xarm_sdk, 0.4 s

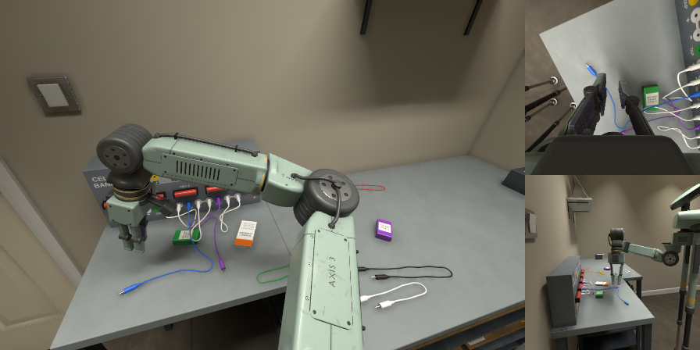R 508 401 118, -3 23 -97, 98 17 1, 20. Base. Camera 243 24 518, 82 23 -53, 27 -96 0
arm.set_servo_cartesian([507.7, 401.4, 118.3, 179.5, -13.7, 100.2])
arm.set_gripper_position(144)
base.move(0.0, 0.0, 0.0)

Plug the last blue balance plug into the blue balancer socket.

arm.set_servo_cartesian([465.9, 402.6, 90.2, 180.0, -5.7, 135.5])
arm.set_gripper_position(271)
